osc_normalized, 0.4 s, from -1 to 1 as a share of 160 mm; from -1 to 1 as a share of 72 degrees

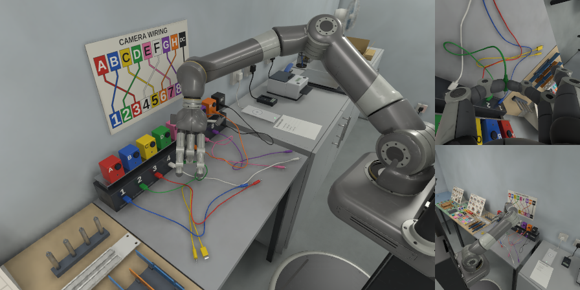R 535 367 1011, -27 32 -91, -76 51 40, 2, tips 0 -17 159, 30 96 176, 0 9 161, -30 96 175. Base. Camera 1 725 1558, 59 -54 -60, -67 -75 1

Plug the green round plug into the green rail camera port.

[0.280, -0.104, -0.018, 0.108, 0.110, -0.319, 1.00, 0.000, 0.000, 0.000, 0.000, 0.000, 0.000, 0.000, 0.000, 0.000, 0.000, -0.008, 0.006, 0.000, 0.000, 0.000]
